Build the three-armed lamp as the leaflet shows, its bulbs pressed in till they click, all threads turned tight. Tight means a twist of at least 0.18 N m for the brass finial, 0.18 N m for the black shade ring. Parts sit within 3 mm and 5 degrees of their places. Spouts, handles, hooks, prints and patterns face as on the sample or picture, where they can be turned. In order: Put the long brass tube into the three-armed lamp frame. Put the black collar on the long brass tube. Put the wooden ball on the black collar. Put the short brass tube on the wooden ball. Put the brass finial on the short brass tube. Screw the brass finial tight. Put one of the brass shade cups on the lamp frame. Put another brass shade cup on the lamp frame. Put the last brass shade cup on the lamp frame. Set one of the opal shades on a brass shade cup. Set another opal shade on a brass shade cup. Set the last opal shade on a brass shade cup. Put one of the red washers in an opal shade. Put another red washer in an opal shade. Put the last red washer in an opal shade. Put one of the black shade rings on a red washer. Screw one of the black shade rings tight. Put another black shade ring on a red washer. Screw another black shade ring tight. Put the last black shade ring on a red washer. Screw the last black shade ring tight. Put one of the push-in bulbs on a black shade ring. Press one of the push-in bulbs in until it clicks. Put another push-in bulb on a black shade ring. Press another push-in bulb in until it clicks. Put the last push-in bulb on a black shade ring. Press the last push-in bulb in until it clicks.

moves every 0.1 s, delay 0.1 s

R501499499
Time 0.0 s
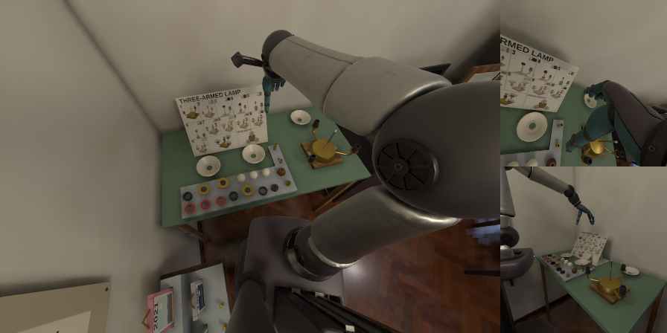C559 R515599383500600500514500599096t515488623i521606624m504606625r487607622l472604602e538526273

hold
Ri501500500r500489501l500498501
Ri502500500m501500500r500458494l502476507
Rm502500500r502436467l506446496
Rm502500500r503448447l507438468
Ri501500500r502475456l504462454
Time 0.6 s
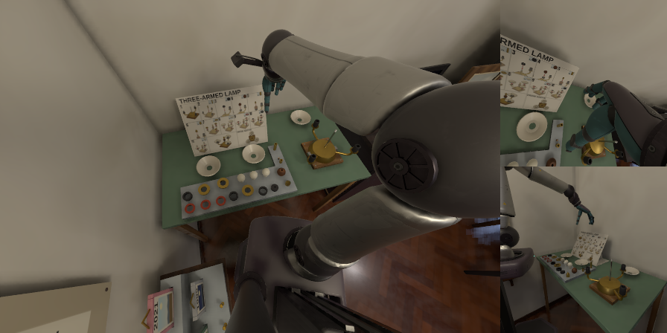C559 R515599383500600500514500599096t515488623i523605624m505606625r488564614l474578609e538526273

Rl502488462
Rl500500484
Rr500501495l501500495
B500496504
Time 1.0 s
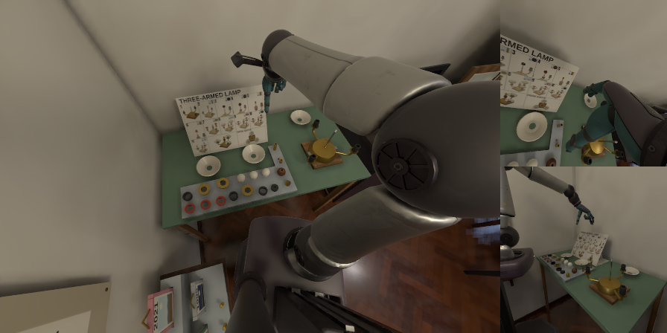C559 R515599383500600500514500599096t515488623i524605624m506606625r490539571l479539562e538526273

B499486516
Rl500500499 B497472532
B496458547
B496447558
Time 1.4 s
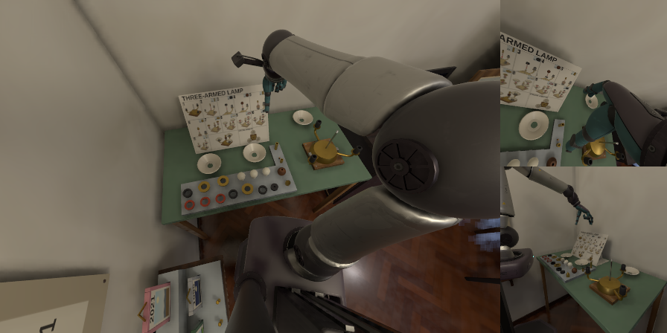C559 R515600383500600500514500599096t515488623i524605624m506606625r490540567l479539560e540526272

B497440566
B497437569
B497437569
B497441565
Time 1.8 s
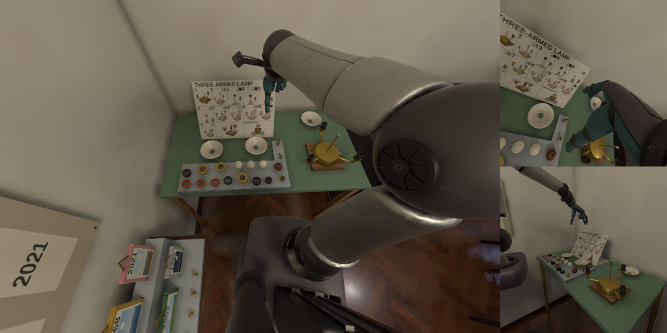C559 R515599383500600500514500599096t515488623i524605624m506606625r490540566l479539560e538526273

B497449558
B497459546
B498472532
B499486516
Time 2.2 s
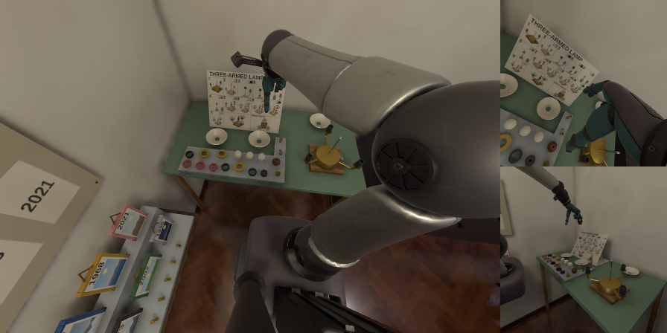C559 R514599383500600500514500599096t515488623i524605624m506606625r490540566l479539560e537526273

hold
hold
hold
hold
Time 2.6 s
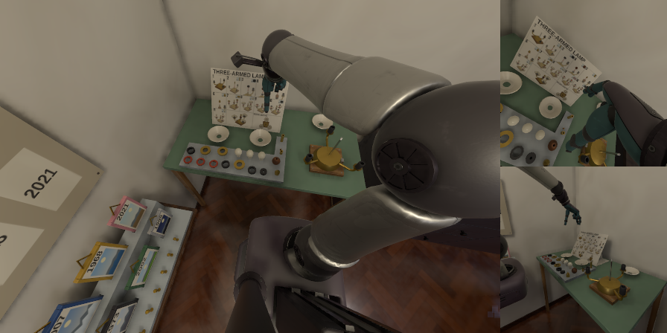C559 R515599383500600500514500599096t515488623i524605624m506606625r490540566l479539560e538526273

hold
R510508505500496500500t500508501i500489501m500492500
R519518511500491500500t500512501i500485501m500488500
R531530519500486500500t500514501i500487500m500488500
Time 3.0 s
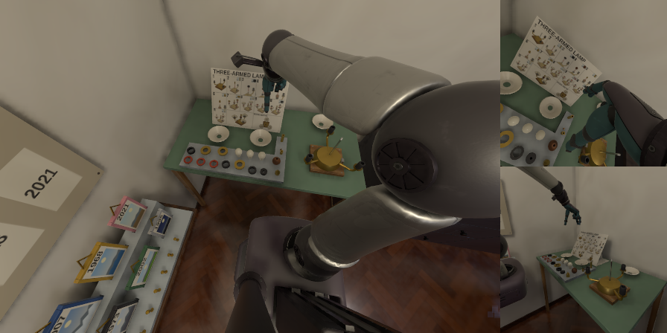C559 R515600384500600500513500599096t515489623i524603625m506605625r490540566l479539560e538526273

R537537524500482500500t500512500i500489500m500488500
R541541527501480500500t500513500i500488500m500488500
R542543527501480500500t500513500i500487500m500488500
R542544527501480501500t500512500i500488500m500488500
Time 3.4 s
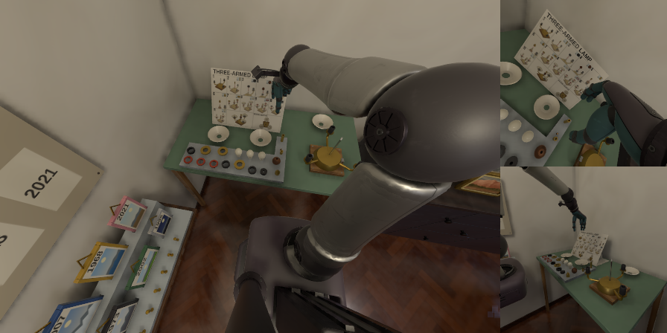C559 R526612391500600499494501600065t515506624i524585625m506588625r490540566l479539560e540528282

R540544525501480501500t500511500i500488500m500488500
R533539521501484501500t500509500i500495500m500488500
R525532515501489500500t500508500i500495500m500495500
R514519508501494500500t500503500m500495500
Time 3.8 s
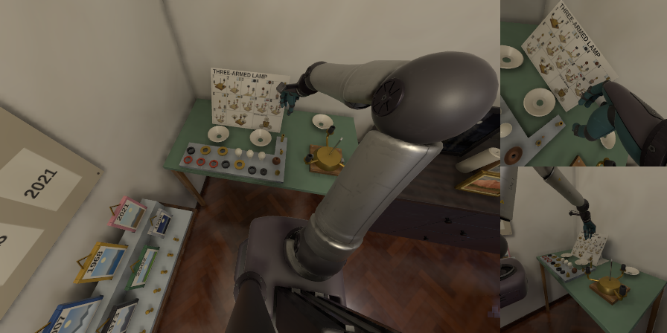C559 R539627400499600499472500596037t515520624i524571625m506573625r490540566l479539560e552534296

Rt500503500
Rt501509498i499494499m500493498r500500499l500500499
Rt500501500i500499500m500499500r500501500l501500500
Ri500501500
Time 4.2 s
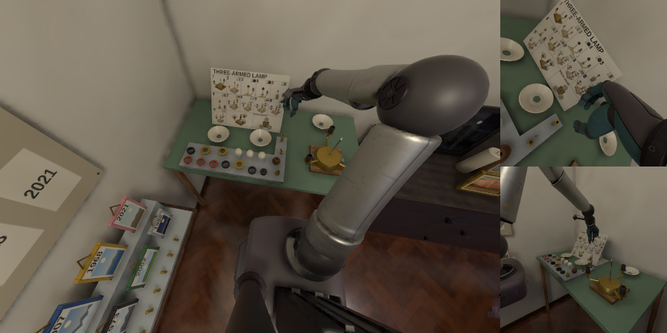C559 R542632403499600500467500594027t515526624i523567625m506568625r490540566l479539559e556536300

hold
Rt500499500
hold
R500499498
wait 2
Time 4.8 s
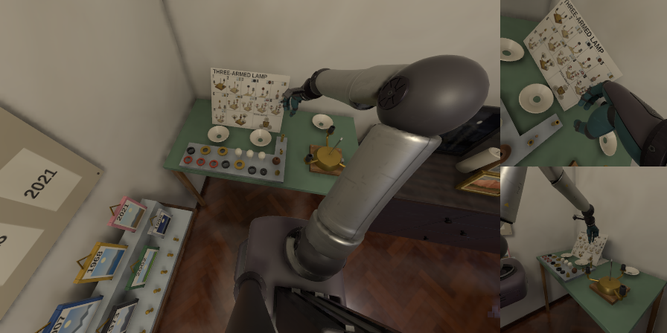C559 R542632403500600500467500594027t515526624i523568625m506568625r490541566l479539560e556536300

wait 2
R500503499e501504501
R500509499e501511501
R501518499e501519501
R501526499e501525502
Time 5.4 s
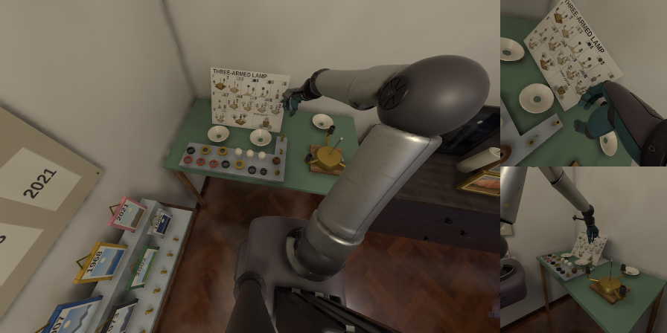C559 R542632402500600500467500594027t515526624i523568625m506568625r490541566l479539560e556536300

R501531499e501528503
R501530499e501528502
R500528499e501528501
R500526499e500527500
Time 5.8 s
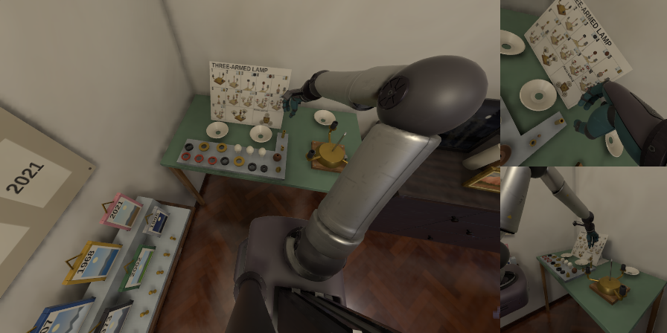C559 R542633402500600500467500594027t515526624i523568625m506568625r490541566l479539560e557537301

R500526498e500527501
R501525499e500526500
R501524499e500526500
R501524499e500526500
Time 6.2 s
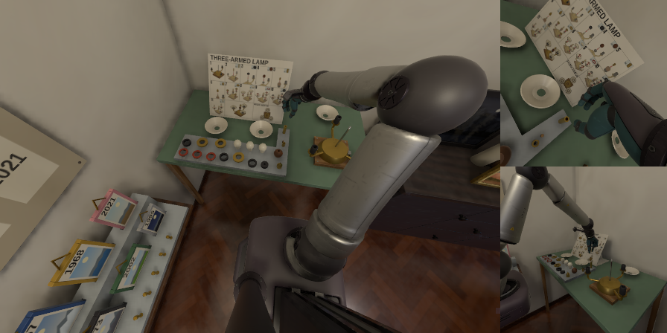C559 R542633402500600500467500594027t515526624i523568625m506568625r490541566l479539560e557537301

R501524499e500526500
R500521499e499525499
R500515499e498521498
hold
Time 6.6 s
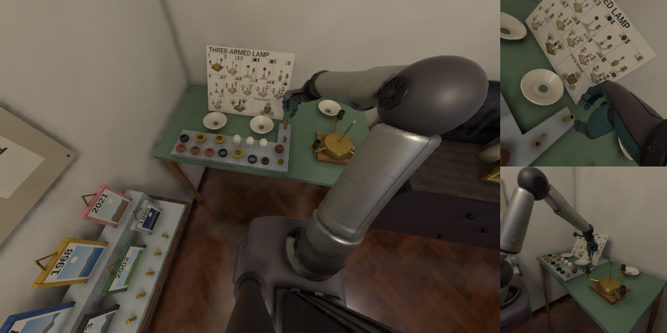C559 R542633402499600500467500594027t515526624i523568625m506568625r490541566l479539560e557537301

hold
hold
hold
R502511500
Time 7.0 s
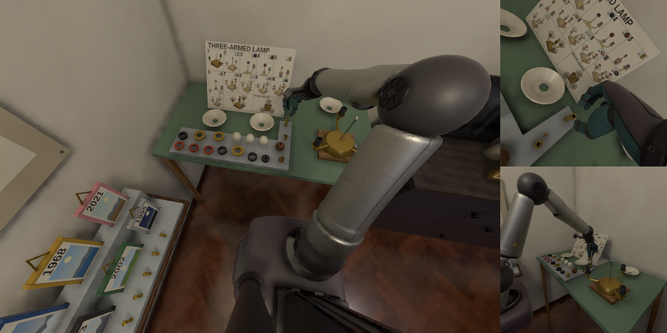C559 R542631402500600500467500594027t515526624i523568625m506568625r490541566l479539560e556536300

R503522502500500499500
R504528502
R503526502
R502521500
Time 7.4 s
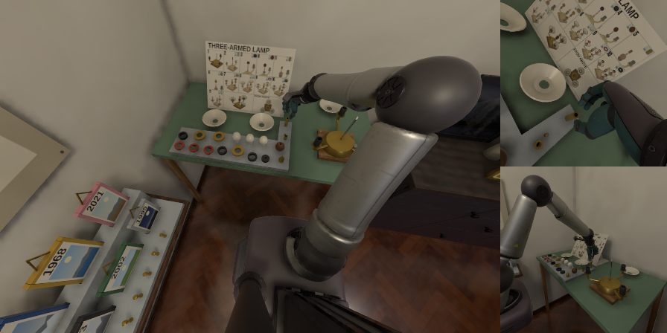C559 R543637403500600500467500594027t515526624i523568625m506568625r490541566l479539560e557538303

R501518499t500504500i500495500m500495500
R501513499500500500500
R501509499t500504500i500495500m500495500
Rt500504500i500495500m500495500
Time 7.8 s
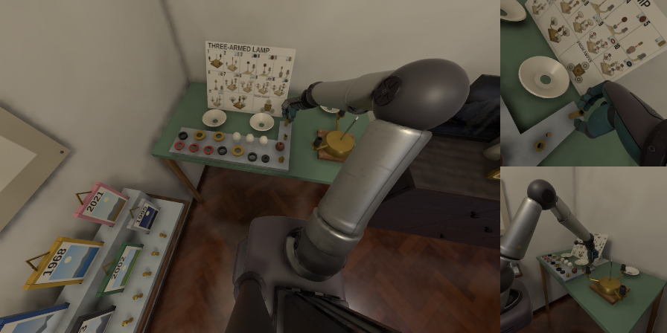C559 R543644403500600500467500594021t515528624i524565625m506565626r490541566l479539560e559541307

Ri500495500m500495500
R500500499t500503500i500495500m500495500
Rt500503500i500495500m500494500
Rt500504500i500495500m500494500
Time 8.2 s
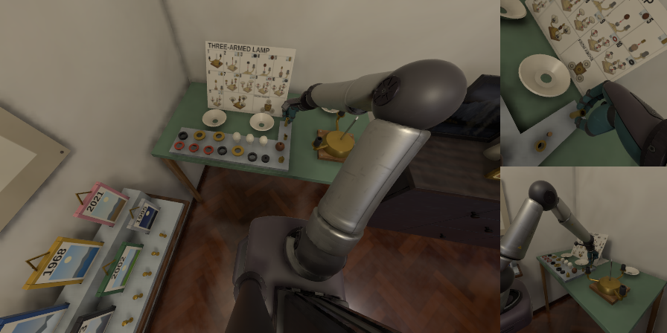C559 R543645403500600500467500594012t515532624i524559626m506559626r490541566l479539560e560541307

Rt499500500i500498500m500499499
Rt500504499i500498499m500499498r500500499l500500499
Rt501509497i499497498m500497497r500500497l500500497
R501496499
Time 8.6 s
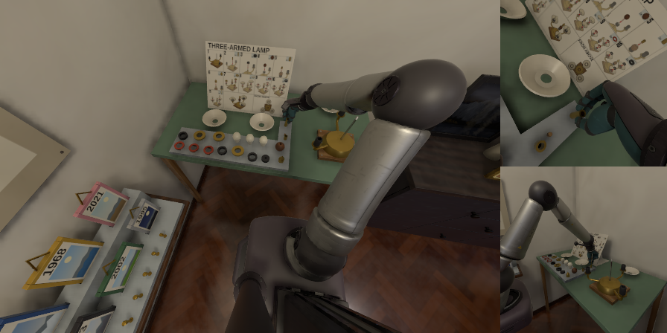C559 R543645403500600500467500594009t515532625i524557626m506557625r490541566l479539560e559541307

R501488499t501506498i499497499m500497499r500500497
R502480499t500505499r500500497l501500497
R503475498500501500500i499496499
R510470494499503500500r500500497
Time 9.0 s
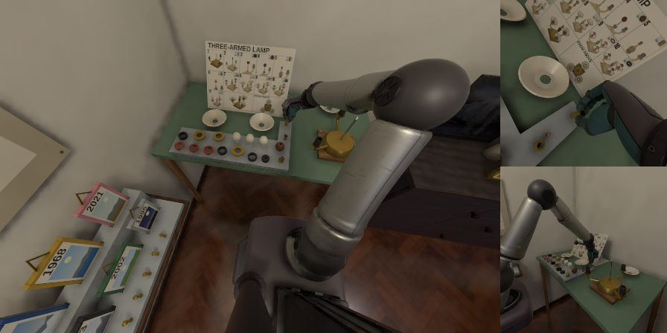C559 R543642403500600500467500594008t515534624i524557625m506557625r490540563l479539556e559540306

R522463488498507500500t501507498i499496499m500496499r500501497l500501498
R534458482498510501500t501508498
R543455477498512501500i499495499r500501498l500501498
R547456475497512501500i499495498r500501498
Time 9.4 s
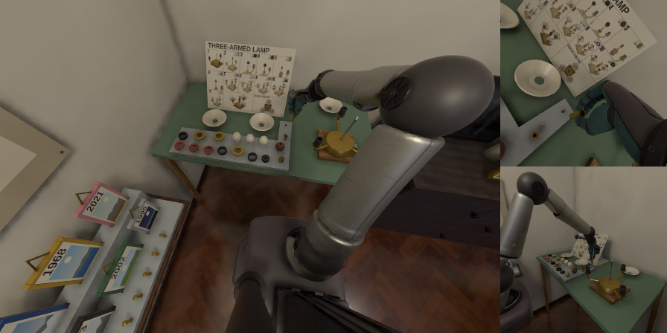C559 R549631400500600498473502596008t515534624i524557626m506556625r490541559l479540553e557535298

R549457474497512500500l500501499
R550458474497513501500r500501498l500501499
R551459474497513501500
R552460473497513501500
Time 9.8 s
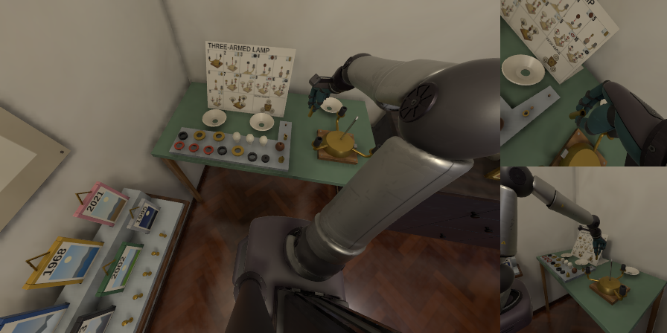C559 R565616392499600495487504599007t515534624i524556625m506556626r490542557l479541552e555531287

R552462472497512501500
R552463472498512501500
R553465471498513501500
R550471474498511501500
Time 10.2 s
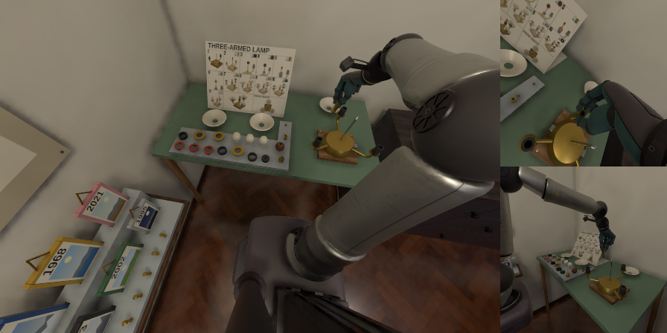C559 R583603383497600493502507600007t515534624i524556625m506556626r490542556l478541551e553529280

R544480477498508500500
R532490483
hold
R507499495
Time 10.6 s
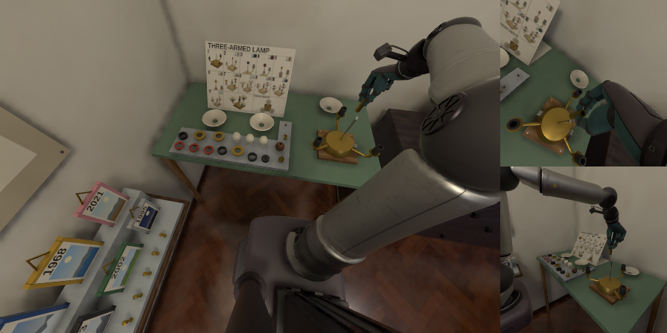C559 R598595375495599491513509599007t515534624i524556625m506556626r490542556l478541551e554528278

R501499498500500500500
Rt501506498i500497499m500497499r499501500
Rr499500501l500500501
R500500499
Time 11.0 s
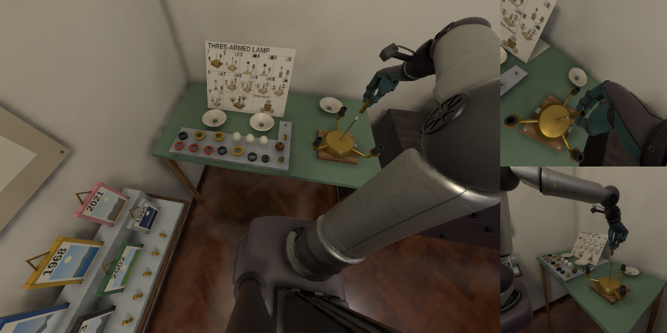C559 R600595374495599491513510599007t515534624i524557625m506556626r490542556l478541551e555528278

R499507499502500497500
R499515499503500495500
R498518499503500495500
R499517499
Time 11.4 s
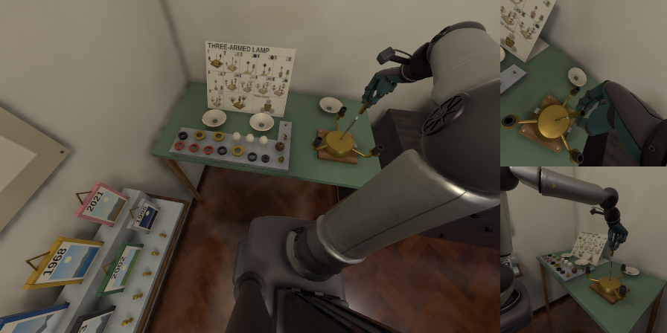C559 R600597375497600492513508599007t516534624i524557625m506556626r490542558l478541552e554528278

R500515499
R500516499
R500522499
R500529498500500501500
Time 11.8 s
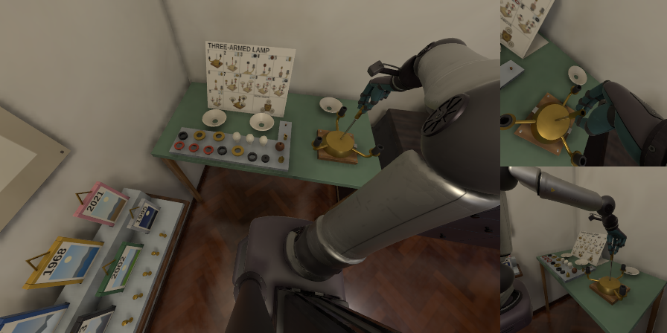C559 R600603375500600494513506599007t516534624i524557625m506556626r490542558l478541552e554528278

R501536498501500505500
R502539498502500510500
R503539498503501515500
R504538499503501519500
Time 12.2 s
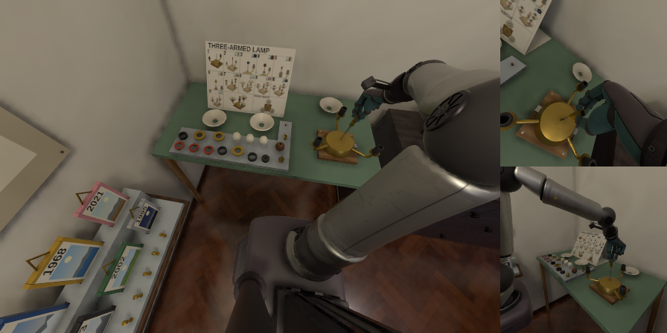C559 R600614375495600494513506599007t516534624i524557625m506556626r490542558l478541552e558529281

R504537499503501520500
R503536499503501520500
R502531498502501514500
R501525498501501508500t500505499i499498499m500498499
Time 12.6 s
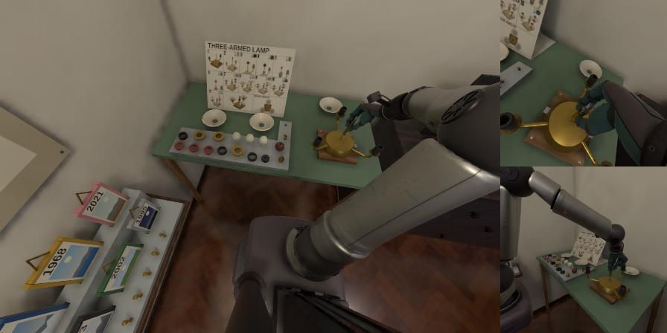C559 R600628375473596498513506599008t516533624i524557625m506556626r490542558l478541552e569534286

R500517499t500502500i500499500m500499500
R499510499t500499500i500501500m500501500
Rt500497500i500503500m500503500
Rt500495500i500505500m500505500
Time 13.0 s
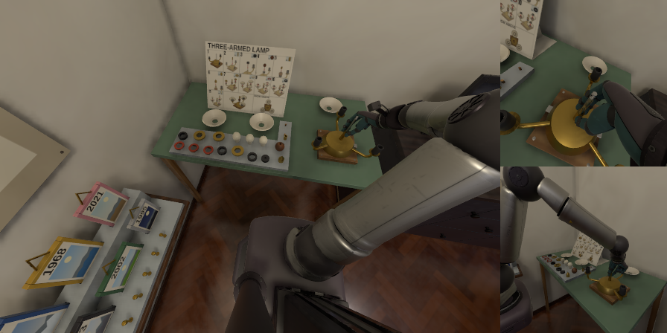C559 R601635374466594499513506599010t516533624i525558626m506557626r490542558l478541552e574537288

Rt500493500i500508500m500509500r500498503l500500502
Rt500497500i499506500m500507500r501497504l501497503
Rt499500500i499503500r500499506l501498504
Rt500502500m500501500l500499502
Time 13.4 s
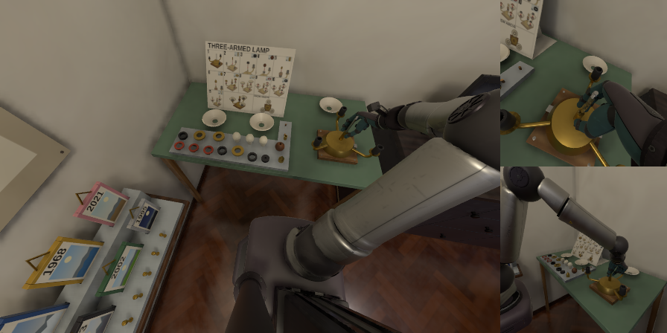C559 R601635374466594499513506599023t515527624i524565626m506565626r490540560l478540554e574537288

R500492499r500501503l500500502
R500479499r500500502l500500502
R499461499r500500502
R499445499l501500502
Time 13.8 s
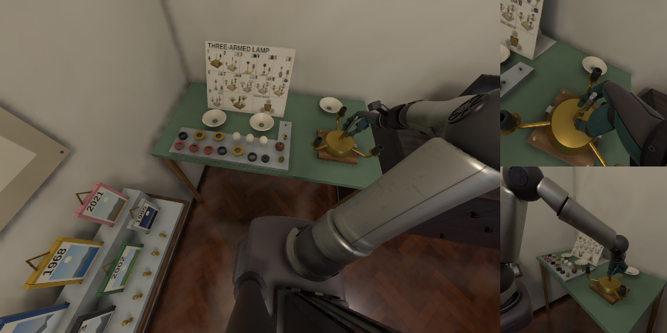C559 R601633374466594499513506599022t515528624i524565626m506566626r490540564l478539557e573536287

R497436499500499498500t500488500i500511500m500511500
R496432499500499497500
R492431498500498496500l500500501
R488431496500497495500
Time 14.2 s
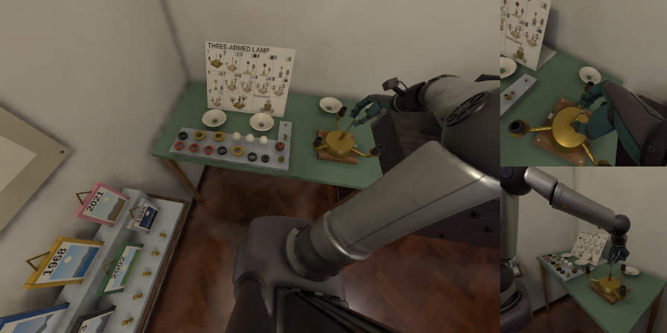C559 R600613374468595499513506599038t515520625i524573626m506574626r490540566l479539559e565532282

R479435494501496495500t500499500
R469440492501496495500
R457454489500495495500
R446472486500494495500
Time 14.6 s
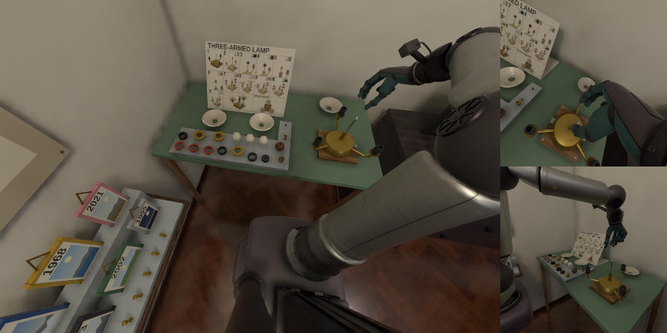C559 R594591373474597498510504599045t515517624i524576626m506577626r490540566l479539560e556528276

R439494484500492495500
R437512484501492495500
R439525485501491495500
R442534485501490495500
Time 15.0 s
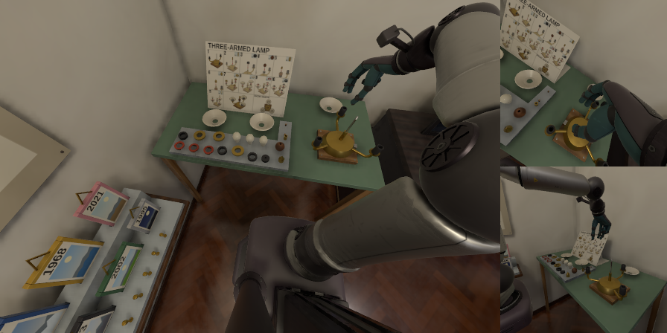C559 R575586368480598497502504600045t515517624i524576626m506577626r490540566l479539560e545526266

R445539486501489495500
R448543486501488495500
R449545487501487495500
R451547487502487496500
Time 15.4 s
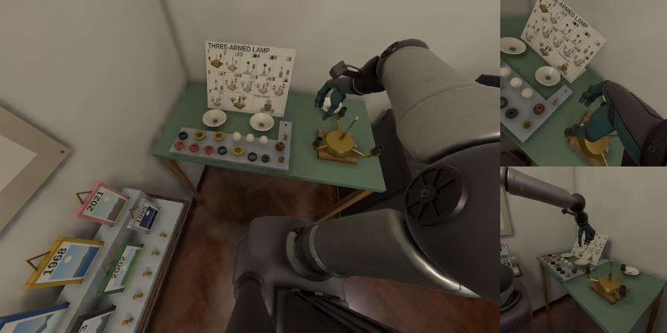C559 R556598364487599496490503599045t515517624i524576626m506577626r490540566l479539560e539526259

R452548487502486496500
R453549487502485496500
R454550487502484495500
R455551488503483495500
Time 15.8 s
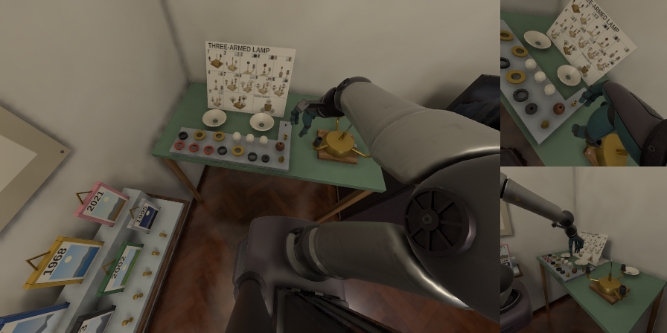C559 R540615360493600496474502596045t515517624i524576626m506577626r490540566l479539560e539526257

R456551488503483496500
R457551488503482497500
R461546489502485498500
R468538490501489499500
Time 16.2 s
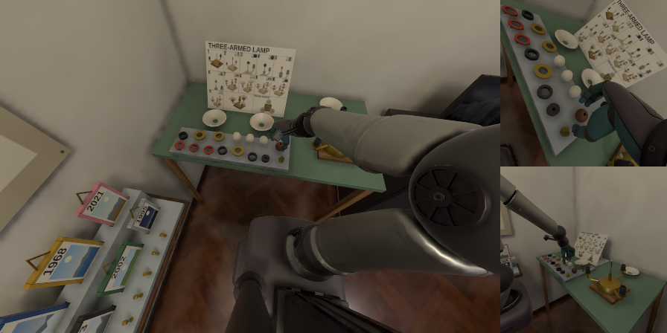C559 R524632356499600499455501589045t515517624i524576626m506577626r490540566l479539560e543526264

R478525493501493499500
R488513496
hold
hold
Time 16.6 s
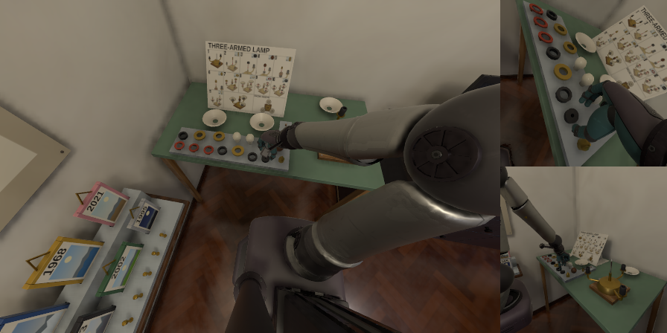C559 R516643353501600500445501584045t515517624i524576626m506577626r490540566l479539560e546527273

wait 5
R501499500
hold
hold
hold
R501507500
